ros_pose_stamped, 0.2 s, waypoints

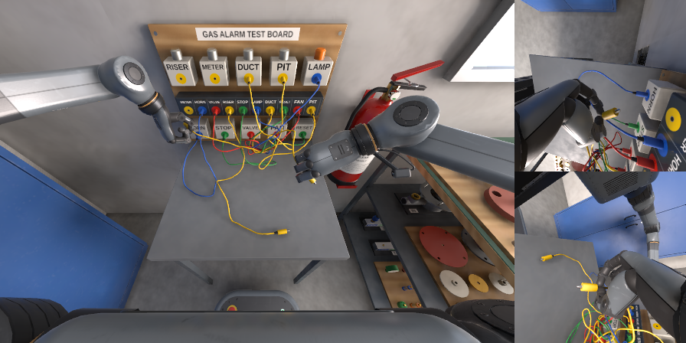R 412 -118 945, 43 34 -83, -49 87 10, 0, tips 17 38 107, 24 52 109, 6 44 69, -13 41 62. L 600 215 928, 52 -65 -56, 50 -30 81, 0, tips 16 -37 108, 24 -51 110, 6 -44 69, -13 -41 62. Base. Head 0 50. Camera 127 0 1281, 65 0 -76, 0 -100 0
right_pose: {position: {x: 0.4118, y: -0.1180, z: 0.9446}, orientation: {x: -0.228, y: 0.930, z: 0.120, w: 0.261}}
right_gripper: {position: 0.0000}
right_thumb: {thumb_x: 0.0165, thumb_y: 0.0375, thumb_z: 0.1074}
right_index: {index_x: 0.0244, index_y: 0.0524, index_z: 0.1091}
right_middle: {middle_x: 0.0056, middle_y: 0.0439, middle_z: 0.0692}
right_ring: {ring_x: -0.0133, ring_y: 0.0407, ring_z: 0.0616}
left_pose: {position: {x: 0.5998, y: 0.2146, z: 0.9284}, orientation: {x: 0.798, y: 0.377, z: 0.109, w: 0.457}}
left_gripper: {position: 0.0000}
left_thumb: {thumb_x: 0.0164, thumb_y: -0.0372, thumb_z: 0.1077}
left_index: {index_x: 0.0243, index_y: -0.0513, index_z: 0.1096}
left_middle: {middle_x: 0.0056, middle_y: -0.0443, middle_z: 0.0694}
left_ring: {ring_x: -0.0133, ring_y: -0.0410, ring_z: 0.0616}
base: {forward: 0.0000, left: 0.0000, turn_left: 0.000}
head: {pan: -0.001, tilt: 0.869}

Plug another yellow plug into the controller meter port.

right_pose: {position: {x: 0.4141, y: -0.1128, z: 0.9477}, orientation: {x: -0.241, y: 0.924, z: 0.120, w: 0.272}}
right_gripper: {position: 0.0003}
right_thumb: {thumb_x: 0.0175, thumb_y: 0.0407, thumb_z: 0.1063}
right_index: {index_x: 0.0244, index_y: 0.0491, index_z: 0.1069}
right_middle: {middle_x: 0.0056, middle_y: 0.0439, middle_z: 0.0686}
right_ring: {ring_x: -0.0133, ring_y: 0.0408, ring_z: 0.0619}
left_pose: {position: {x: 0.6292, y: 0.2327, z: 0.9334}, orientation: {x: 0.790, y: 0.390, z: 0.111, w: 0.459}}
left_gripper: {position: 0.0006}
left_thumb: {thumb_x: 0.0185, thumb_y: -0.0460, thumb_z: 0.1038}
left_index: {index_x: 0.0233, index_y: -0.0413, index_z: 0.1036}
left_middle: {middle_x: 0.0056, middle_y: -0.0443, middle_z: 0.0674}
left_ring: {ring_x: -0.0133, ring_y: -0.0410, ring_z: 0.0606}
